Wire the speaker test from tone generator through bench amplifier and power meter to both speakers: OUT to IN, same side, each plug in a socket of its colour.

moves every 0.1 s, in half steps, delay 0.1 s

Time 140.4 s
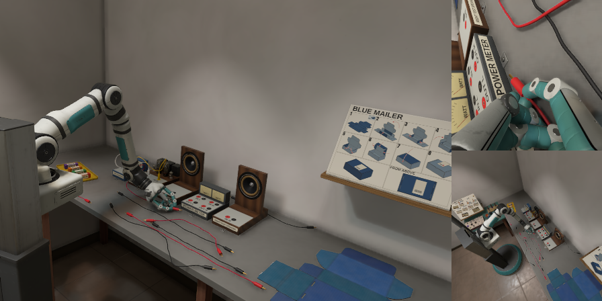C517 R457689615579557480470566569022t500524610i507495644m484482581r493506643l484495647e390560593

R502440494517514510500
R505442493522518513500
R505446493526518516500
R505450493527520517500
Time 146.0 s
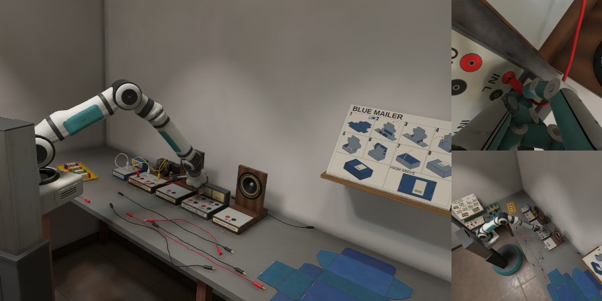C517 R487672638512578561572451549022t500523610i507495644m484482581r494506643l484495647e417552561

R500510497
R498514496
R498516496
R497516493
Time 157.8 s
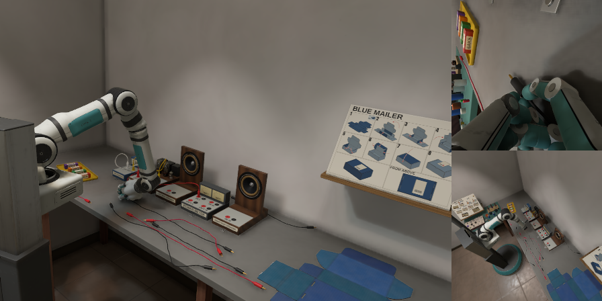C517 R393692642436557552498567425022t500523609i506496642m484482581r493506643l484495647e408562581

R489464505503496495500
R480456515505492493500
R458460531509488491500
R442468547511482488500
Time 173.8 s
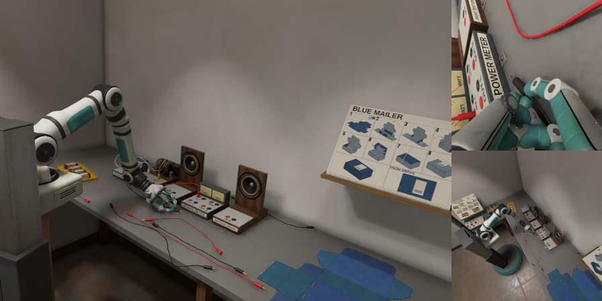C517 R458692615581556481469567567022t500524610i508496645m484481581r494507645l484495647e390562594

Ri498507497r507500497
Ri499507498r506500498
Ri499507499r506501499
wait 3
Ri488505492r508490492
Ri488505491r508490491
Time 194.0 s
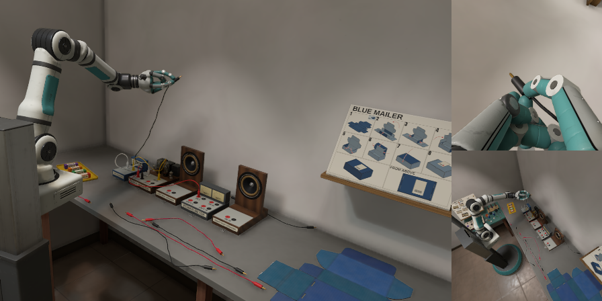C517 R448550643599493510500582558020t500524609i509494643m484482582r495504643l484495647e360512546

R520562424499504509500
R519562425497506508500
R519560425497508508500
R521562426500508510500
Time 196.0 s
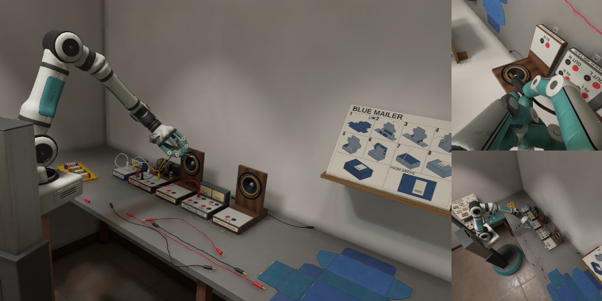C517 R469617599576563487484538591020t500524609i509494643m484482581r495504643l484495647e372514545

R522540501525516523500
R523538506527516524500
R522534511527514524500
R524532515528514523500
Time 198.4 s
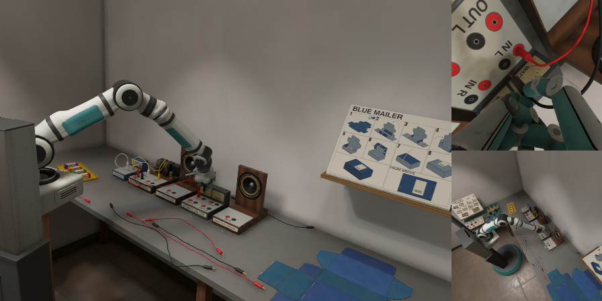C517 R495666632506580560562450560020t500524609i509494643m484482582r495504643l484495647e420552557

hold
hold
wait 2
R497496500
R493496503
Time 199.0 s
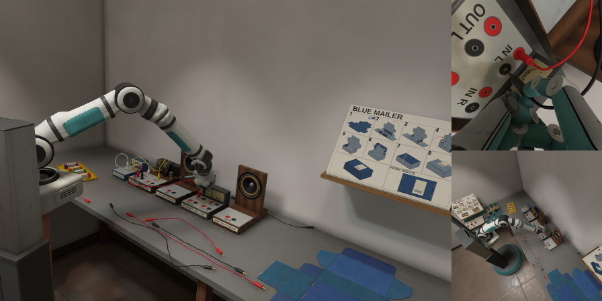C517 R494667632505578562564450558020t500524610i509494643m484481581r495504643l484495647e421554557

hold
R496496499
hold
hold
R498508499494500501500
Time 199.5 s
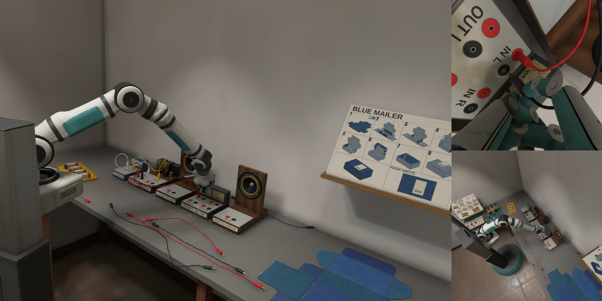C517 R494667632505578562564450558020t500524609i509494643m484482582r495504643l484495647e421553557

R498516499490500500500
R500514500493500500500
R502508501
R503506502
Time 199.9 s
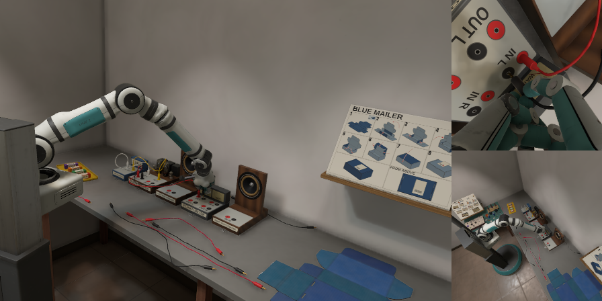C517 R494670633505581558564453561020t500524610i509494643m484481581r495504643l484495647e422555558

R502506504
R500504503
R498502499
hold
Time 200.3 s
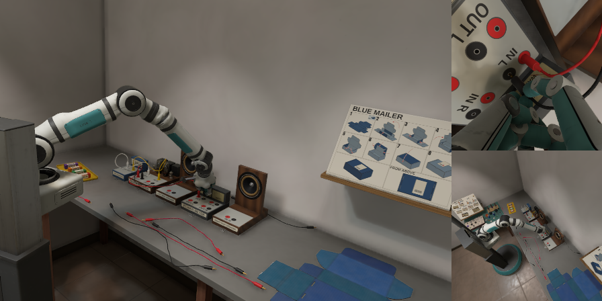C517 R495672633505581558564453561020t500524609i509494643m484482582r495504643l484495647e422557559

hold
R497498498
hold
hold
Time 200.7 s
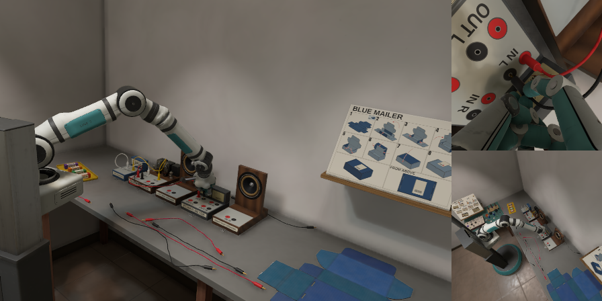C517 R495672633505581558564453561020t500524610i509494643m484481581r495504643l484495647e422557559

R498500499
R498504499
R497510498
R498514496
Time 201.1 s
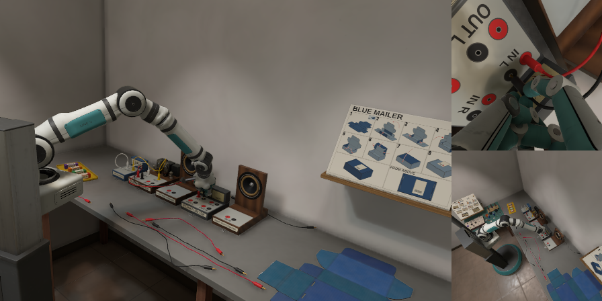C517 R495673633505581558564453561020t500524609i509494643m484482582r495504643l484495647e422557559

R498518496
R498516496
R496520495
R496524492
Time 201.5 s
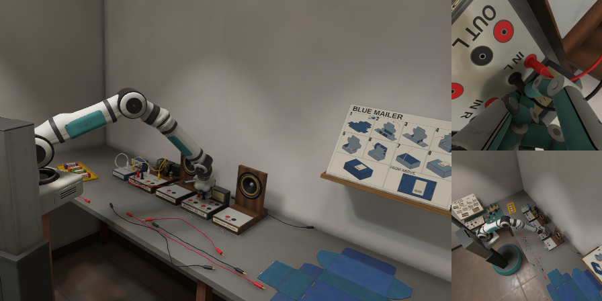C517 R495675633505581559564452560020t500524609i510496643m484482581r496506643l484495647e423559559

R497524493
R496526492
R496528495
R495528497
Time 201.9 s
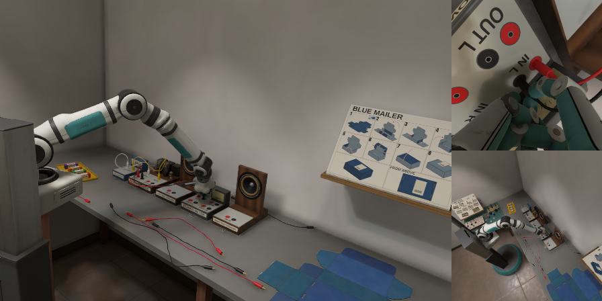C517 R495677632505580559564452560022t500524609i514500643m484482581r499509643l484495647e424560559

hold
hold
R496522499
R496518502
R497510505
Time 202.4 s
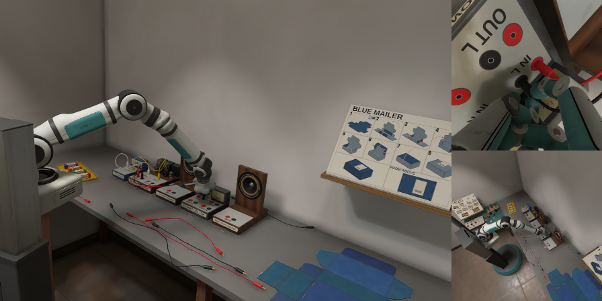C517 R495677631505580560564451560023t500524609i515501643m484482581r500511643l484495647e424560559

R497502508
R497496508
R497492505
R498492503i490505494r507491493
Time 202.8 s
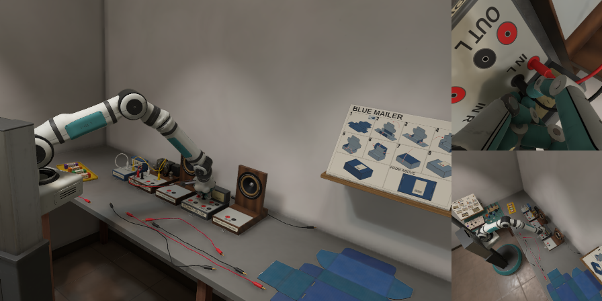C517 R495676633505581559564452560021t500524609i511497643m484482581r497506643l484495647e424560559

R497494500r508493493
R498494499i492507494
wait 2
Ri506498500r496505501
hold
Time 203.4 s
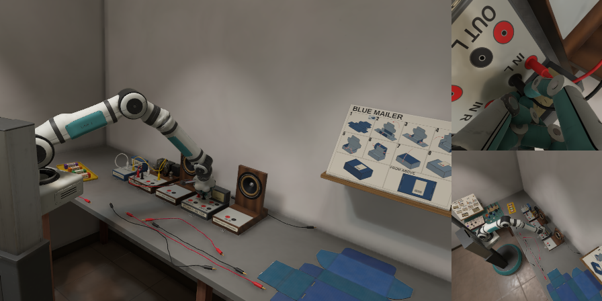C517 R495676633505581558564453561020t500524610i510495643m484481581r495505643l484495647e423559559

Ri506498500r496506500
Ri507498500r496506500
Ri503500503r497505503
Ri499502502r499503503
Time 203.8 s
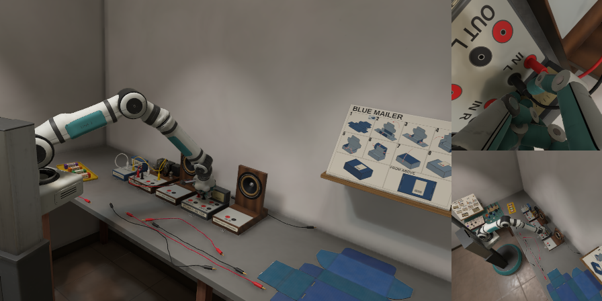C517 R495675633505581558564453561025t500524609i516493642m484482582r491510642l484495647e423559559

Ri495503501r501500502
Ri497502501r501500502
Ri499501502
Ri501500502r500500501
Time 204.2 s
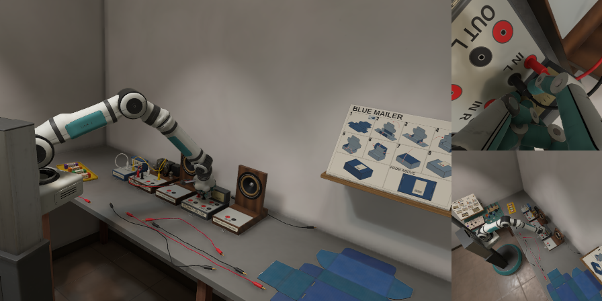C517 R495675633505581558564453561027t500524609i515495644m484482581r490513646l484495647e423559559

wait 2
R497494490
R494488481499502502500
R489480467497506508500
R483474458496510512500
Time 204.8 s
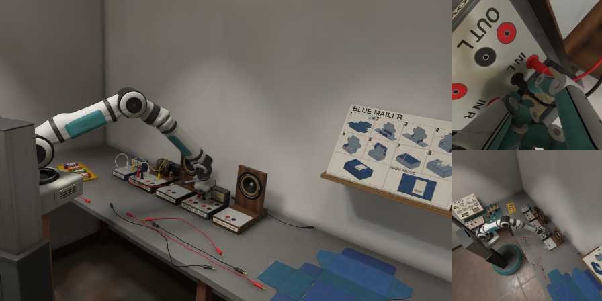C517 R494675631504581558565453560027t500524609i515495646m484482582r490513647l484495647e423557558

R474476454493516517500
R468476455491522523500
R464478457490524525500
R465480460490524525500
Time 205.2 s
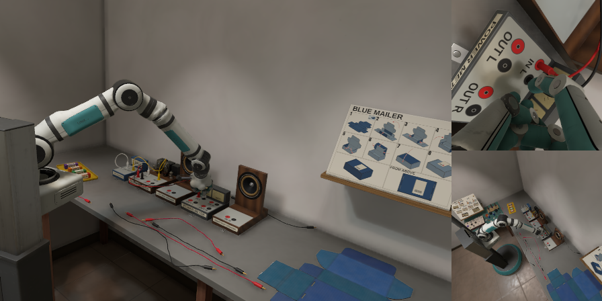C517 R490670622501584554577465554027t500524610i515495646m484482581r490513647l484495647e420550554

R464482462490524527500
R464482462490524527500
R464482462490524527500
R464482462490524527500
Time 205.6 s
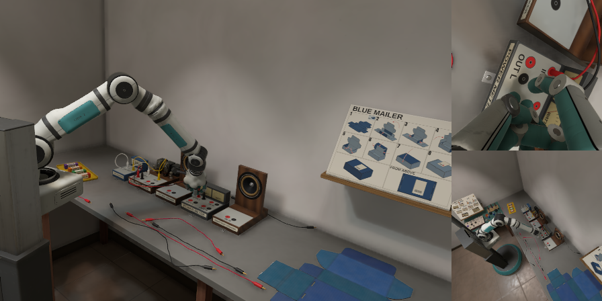C517 R482666613493587548590485540027t500524609i515495646m484482582r490513647l484495647e417544551

R462482463489524526500
R461484465489524526500
R461486465490526527500
R463486466490526527500
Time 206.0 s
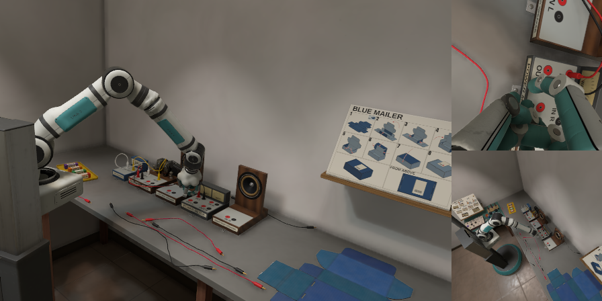C517 R473663604483589543598509520027t500524609i515495646m484482581r490513647l484495647e414538547

R461488465490524527500
R460490466490524527500
R457492467490524527500
R457492467489524526500
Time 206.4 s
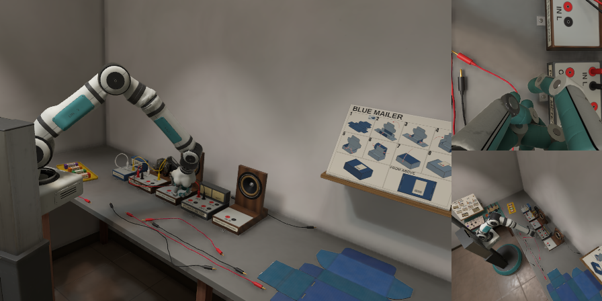C517 R464661597473587541596529500027t500524609i515495646m484482582r490513647l484495647e412535544

R456494469489524526500
R455494470490524527500
R455496470491524526500
R455498470491524526500
